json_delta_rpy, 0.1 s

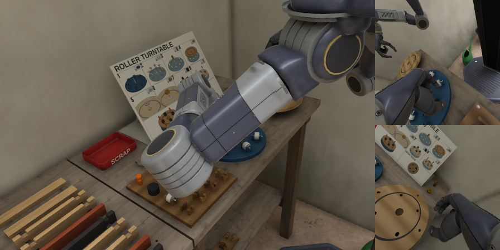R 442 -351 952, 0 0 -100, 98 22 0, 40, tips 15 20 124, 24 74 125, 6 74 125, -10 40 66, -21 39 60. L 333 99 870, 1 0 -100, 26 97 0, 20, tips 15 -22 124, 15 -72 126, 6 -43 74, -10 -41 65, -22 -39 59. Base. Camera -106 714 1413, 61 -59 -53, -74 -67 -9

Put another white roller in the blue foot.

{"right": {"position": {"x": -0.2, "y": 0.4, "z": 0.3}, "grip": 0.42}, "left": {"position": {"x": 4.0, "y": 26.2, "z": 0.1}, "rotation": {"roll": 0.0, "pitch": -0.1, "yaw": 2.2}}}
